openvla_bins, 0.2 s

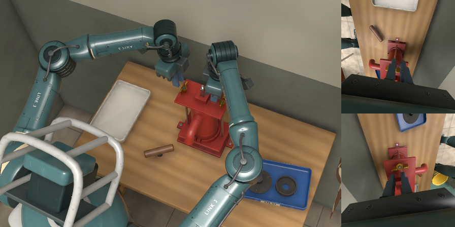R 132 -55 1478, -2 48 88, -33 83 -45, 16. L 22 -100 1516, 17 54 82, 53 -76 38, 13. Base. Camera 1532, -9 -50 -86

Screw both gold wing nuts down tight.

137 122 130 128 128 128 1 139 124 129 128 128 128 0 128 128 128
